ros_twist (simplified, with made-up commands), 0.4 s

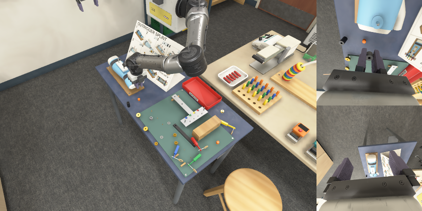R 380 -360 341, 0 0 -100, -100 -1 0, 94. L 425 204 108, 0 0 -100, -100 7 0, 17. Base. Camera 817 871 927, -38 -46 -80, -77 64 -1

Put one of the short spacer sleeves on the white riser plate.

right_twist: {linear: {x: 0.000, y: 0.000, z: 0.000}, angular: {x: 0.00, y: 0.00, z: 0.00}}
right_gripper: {position: 0.094}
left_twist: {linear: {x: -0.016, y: -0.198, z: 0.096}, angular: {x: 0.00, y: 0.00, z: 0.00}}
left_gripper: {position: 0.000}
cmd_vel: {linear: {x: 0.000, y: 0.000}, angular: {z: 0.000}}
